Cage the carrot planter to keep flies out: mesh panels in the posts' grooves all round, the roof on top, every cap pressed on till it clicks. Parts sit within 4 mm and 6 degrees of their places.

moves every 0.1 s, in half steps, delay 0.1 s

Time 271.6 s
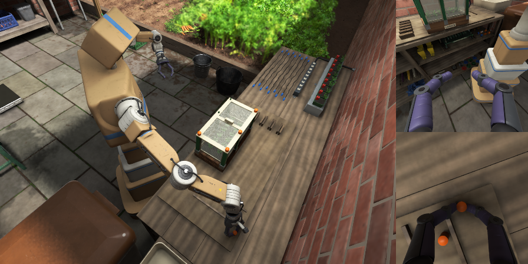C552 R556761306518594471416500446014t500484645i500514645e493675337 L455732563537551423410500456038t500528646i500473646e392673583

hold
R496488501
R496474501
R498454502
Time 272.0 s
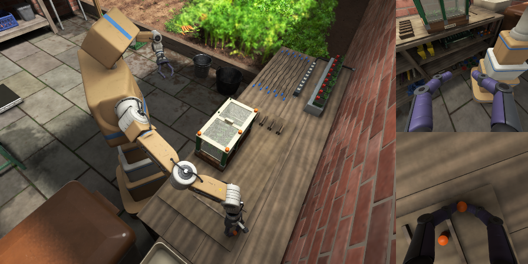C552 R555760306518594471416500446013t500484645i500514645e493674336 L455732563537551423410500456038t500528646i500473646e392673583

R499432504502498500500
R505412517504496499500
R514402542506492499500
R527406568510488498500
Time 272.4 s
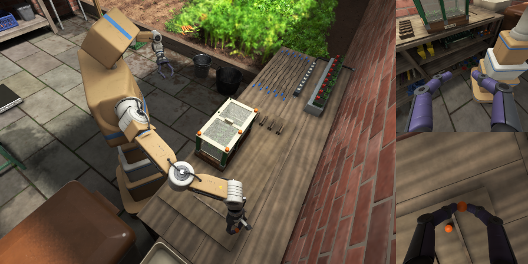C552 R556747307519594472416501445013t500484645i500514645e491668333 L455732563537551423410500456038t500528646i500473646e392673583

R535416589512484498500
R540436604511480496500e532476528
R540448611513478495500e530468529 L498498498
R538452615513478495500e533462532
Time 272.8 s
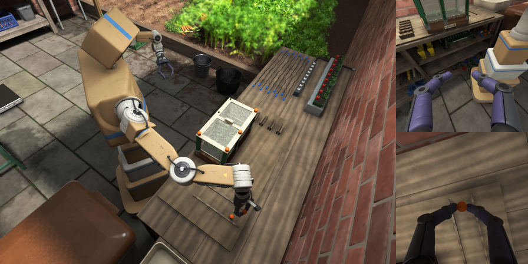C552 R564731325524595481423507436013t500484645i500514645e495663335 L455732563537551423410500456038t500528646i500473646e392673583

R535456619513476495500e531466535
R532458622513476495500e532476541
R527462621513476495500e530480539
R523462620513476495500e526474540
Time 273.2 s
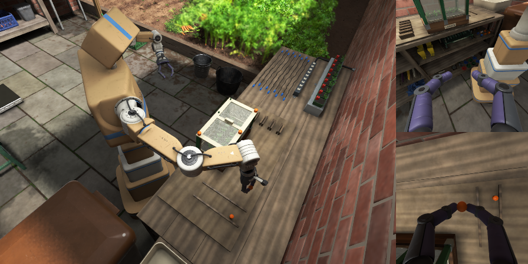C552 R572722350529595495435516425013t500484645i500514645e501656342 L455732563537551423410500456038t500528646i500473646e392673583

R517462619511474496500e522464543
R514460624511474494500e523460544
R509460620511474494500e519460543
R503458622511472494500e517456546
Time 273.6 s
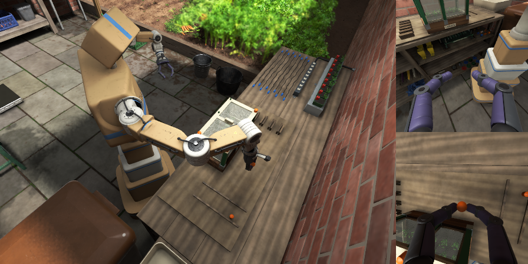C552 R577714377532594508451524416013t500484645i500514645e506649350 L455732563537551423410500456038t500528646i500473646e392673583

R496458619509470494500e515464546
R490458618507470495500
R485458621507468495500
R476458621505468495500
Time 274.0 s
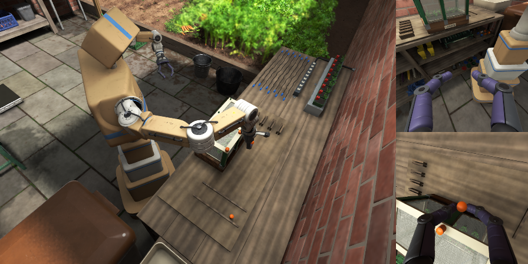C552 R577705406533592522473532409013t500484645i500514645e510640362 L455732563537551423410500456038t500528646i500473646e392673583

R469458616503468493500
R460458618503464493500
R451462615501462494500e503470557
R441466607497460493500e499464557
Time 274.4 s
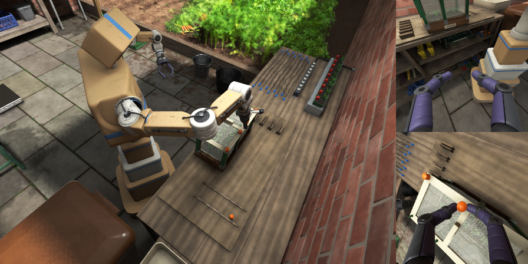C552 R571697429531590531495534406013t500484645i500514645e511637370 L455732563537551423410500456038t500528646i500473646e392673583

R428472600490456492500e497468558
R414484592484452489500e495472560
R406502573477452486500e489466559
R407522546471456485500e488472555
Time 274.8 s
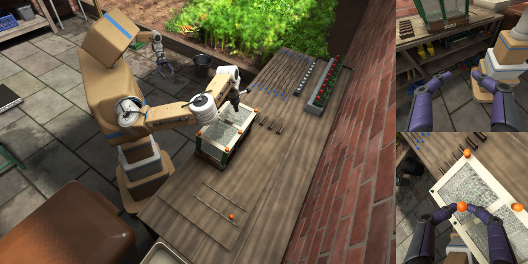C552 R555692453526591532531524408013t500484645i500514645e510628384 L455732563537551423410500456038t500528646i500473646e392673583

R421544515467464486500e491484551
R448552494474476491500e495492536
R471546489485486495500e498498523
R490528492
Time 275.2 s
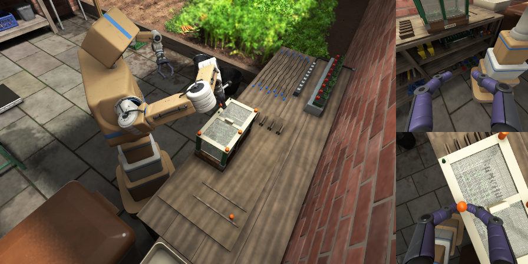C552 R540702456528594519553501415013t500484645i500514645e508625391 L455732563537551423410500456038t500528646i500473646e392673583

R497512494
R497502496500500500500
hold
hold
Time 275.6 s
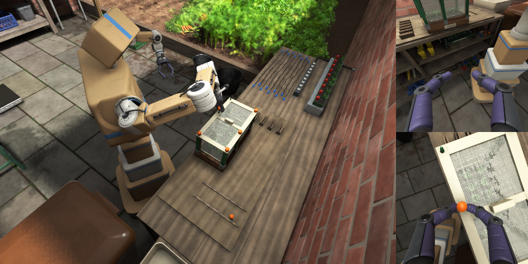C552 R540705456529594519554500416013t500484645i500514645e509626392 L455732563537551423410500456038t500528646i500473646e392673583

hold
hold
R501498494
hold
R499498494
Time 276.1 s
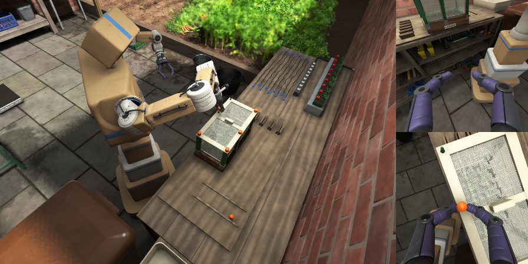C552 R540704456529594519554500416013t500484645i500514645e509626391 L455732563537551423410500456038t500528646i500473646e392673583

hold
hold
hold
R497498496502500502500
R495498495504500501500
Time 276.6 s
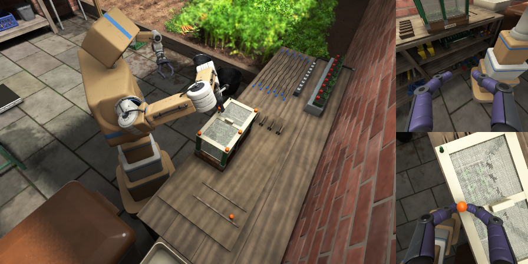C552 R540704455529594519554500416013t500484645i500514645e509626391 L455732563537551423410500456038t500528646i500473646e392673583

R497502494504500501500
R497506496
R497508496
R497508496
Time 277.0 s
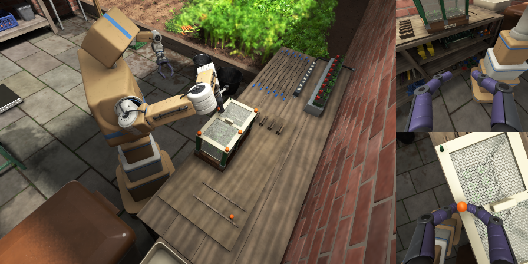C552 R540706455528594521554503416013t500484645i500514645e509627389 L455732563537551423410500456038t500528646i500473646e392673583

R499510496
R499510496
R499508496
R498508498
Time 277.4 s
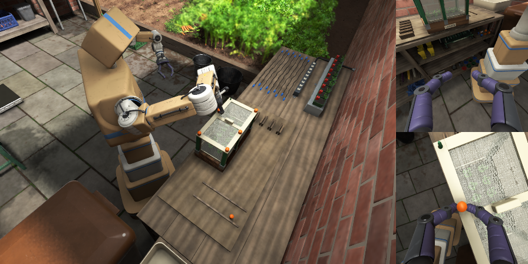C552 R540708455528594521554503416013t500484645i500514645e510628389 L455732563537551423410500456038t500528646i500473646e392673583

R498508498
R497508496
hold
R497502496
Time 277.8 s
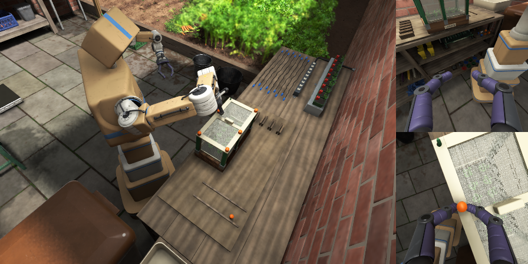C552 R540710455528594521554503416013t500485645i500514645e510629390 L455732563537551423410500456038t500528646i500473646e392673583

R499498496
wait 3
Ri500482492
hold
Rt500507498i500489496
Rt500501500i500499500
Rt500498500i500502500
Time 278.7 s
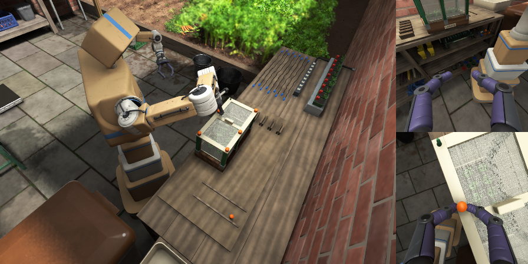C552 R540709455528594521554503416014t500484645i500515645e510629390 L455732563537551423410500456038t500528646i500473646e392673583

Rt500496500i500504500
hold
R498498498
Ri500503501
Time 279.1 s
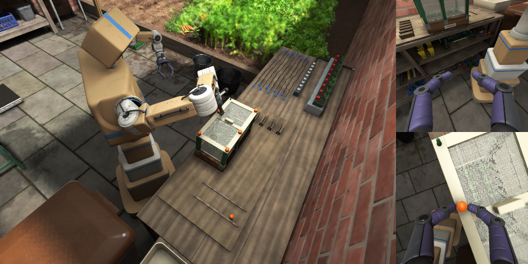C552 R540710455528594521554503416022t500480645i500518645e510629390 L455732563537551423410500456038t500528646i500473646e392673583

Rt500499500i500503501
Rt500498500i500503501
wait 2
Ri500501500
R499490496
R499476496
R500468498t500504500i500496500
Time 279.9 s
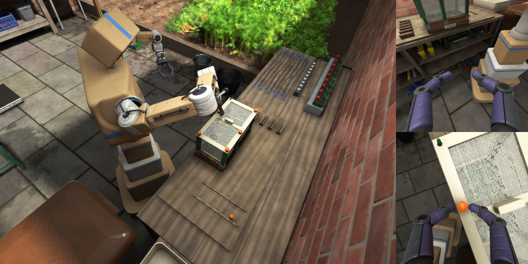C552 R540709455528594521554503416027t500478645i500521646e510629390 L455732563537551423410500456038t500528646i500473646e392673583

R500470498
R500478498i500496500
R500488498t500504500i500496500
Ri500496500
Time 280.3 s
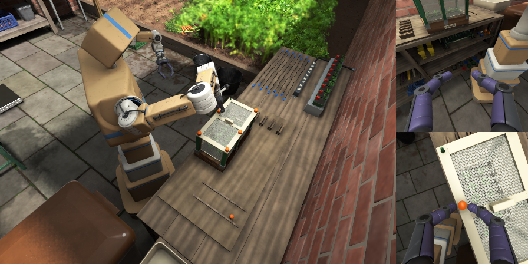C552 R540704455528594521554503416020t500482645i500518646e509626389 L455732563537551423410500456038t500528646i500473646e392673583

Rt500504500i500496500
Rt500504500i500496500
Ri500496500
Rt500504500i500496500
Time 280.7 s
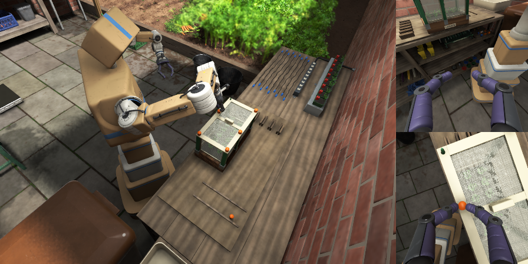C552 R540704456528594521554503416011t500486645i500514646e509626390 L455732563537551423410500456038t500528646i500473646e392673583

Rt500504500i500495500
R499500496i500495500
R499506496t500504500i500495500
R499510496t500504501i500495500
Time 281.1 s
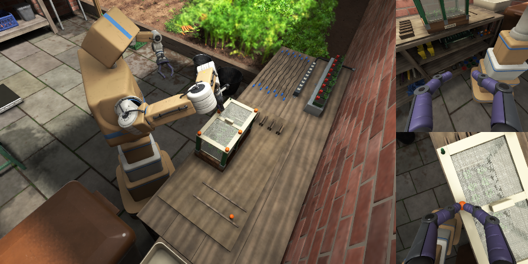C552 R540704455528594521554503416001t500491645i500508647e509626390 L455732563537551423410500456038t500528646i500473646e392673583

R498514498i500500501
R497518496t500504498i500492496
R497524496i500491496
R499526496
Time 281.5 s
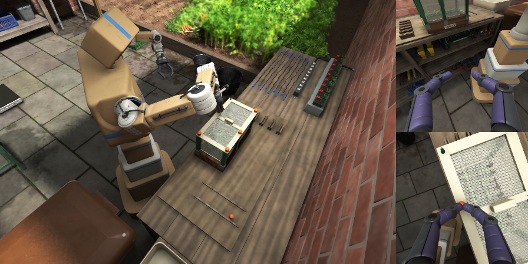C552 R540705456529593521554503416000t500493646i500508647e509627389 L455732563537551423410500456038t500528646i500473646e392673583

hold
R499518496
R499504496
R497492496t500504499i500493498
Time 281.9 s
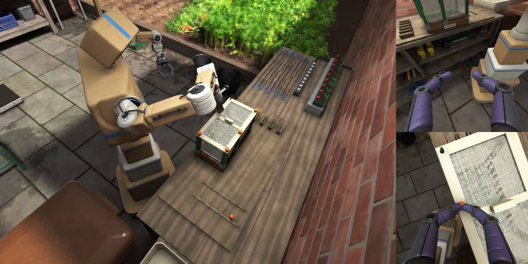C552 R540705456528594521554503416000t500492645i500507646e510627390 L455732563537551423410500456038t500528646i500473646e392673583

R497482496t500499500i500499499
R495478497t500493500i500507500
Rt500491501i500510501
hold
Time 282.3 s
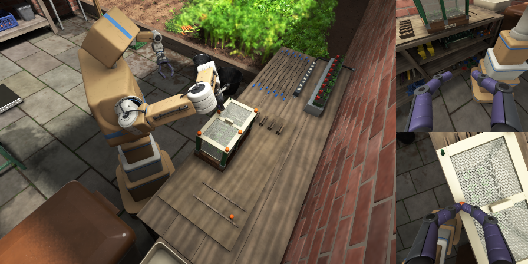C552 R540702456528594521554503416003t500489645i500508646e509625389 L455732563537551423410500456038t500528646i500473646e392673583

hold
Rt500499500
hold
R497496496t500496500i500505500
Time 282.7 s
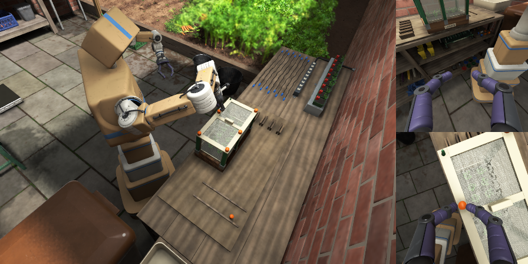C552 R540702456528594521554503416015t500484646i500515647e509625389 L455732563537551423410500456038t500528646i500473646e392673583

R497486496t500491500i500510500
R499474496500502500500
R508468488505512507500
R520468478509526515500
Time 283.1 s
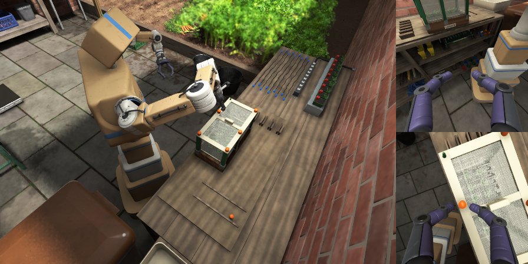C552 R540698455527594521551504414033t500475646i500524647e508624389 L455732563537551423410500456038t500528646i500473646e392673583

R534474463515540524500
R540482454518552529500
R544492441519558533500e503506473
R546498434519562533500e503508473
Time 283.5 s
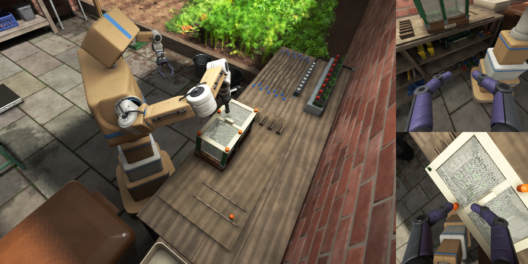C552 R547695448517596524522520404034t500475646i500525647e509625384 L455732563537551423410500456038t500528646i500473646e392673583

R545502428516562531500
R542508421516564531500
R540514411514564530500
R538520403514566530500e501520463
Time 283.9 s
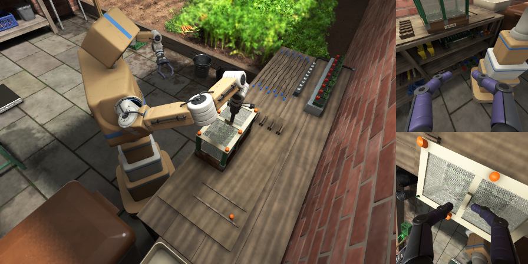C552 R558697430506595531465531412034t500475646i500525647e510629375 L455732563537551423410500456038t500528646i500473646e392673583

R533522396512566528500
R529524386511566526500
R522530382509564525500
R516532381507562523500
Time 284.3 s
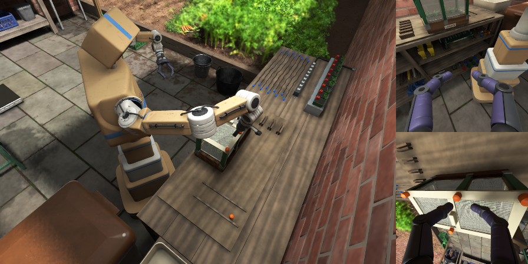C552 R564702408503593537423526442034t500475646i500525647e509634364 L455732563537551423410500456038t500528646i500473646e392673583

R509534376506562521500
R504532381503558518500
R497532378503556518500
R491532381503552516500
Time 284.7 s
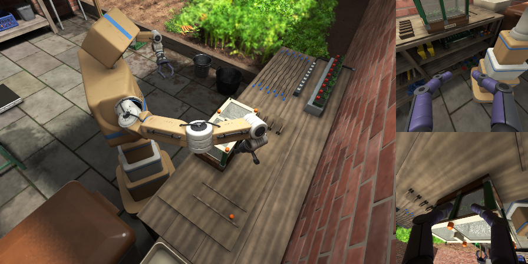C552 R566709382507592539403515482034t500475646i500525647e507640354 L455732563537551423410500456038t500528646i500473646e392673583

R485534381501550514500e481516457
R483536381500550512500e480518459
R478536384500548510500
R474540387498544509500
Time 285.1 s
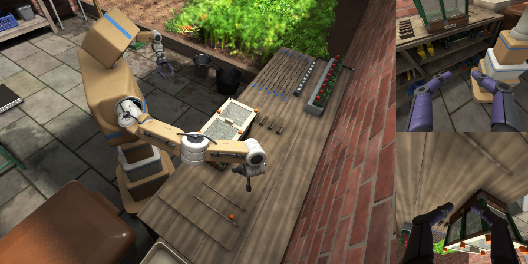C552 R564717359511592538401506514034t500475646i500525647e503643347 L455732563537551423410500456038t500528646i500473646e392673583

R471546390498542509500
R470552396497540507500
R469564402497536505500
R471576414496532503500
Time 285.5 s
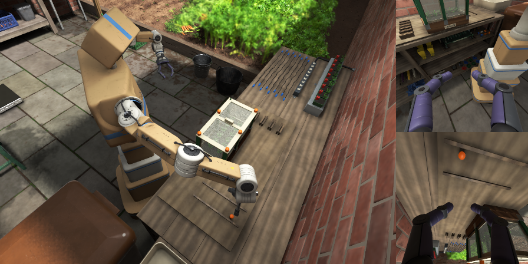C552 R558730334517593532411500546034t500475646i500525647e498652338 L455732563537551423410500456038t500528646i500473646e392673583

R475584435496524503500
R482582459498516502500
R492562481498508500500
R497540494
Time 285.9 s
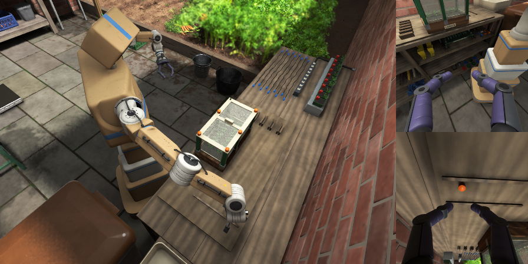C552 R554747323519594528418499557034t500475646i500525647e496662336 L455732563537551423410500456038t500528646i500473646e392673583

R498518500
hold
hold
hold
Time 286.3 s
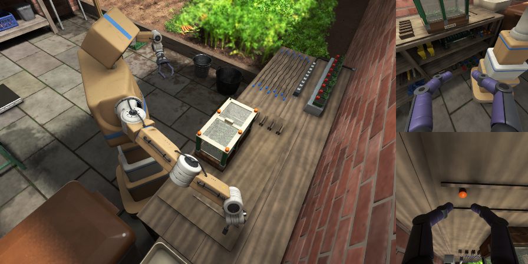C552 R554749323519594528418500557034t500475646i500525647e496663336 L455732563537551423410500456038t500528646i500473646e392673583

hold
hold
R497496505
R495496505
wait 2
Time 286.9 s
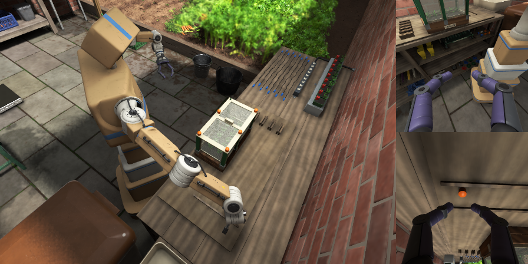C552 R554749324519594528418500557034t500475646i500525647e495663336 L455732563537551423410500456038t500528646i500473646e392673583

R496500503
R496510503
R496524501
R496534503
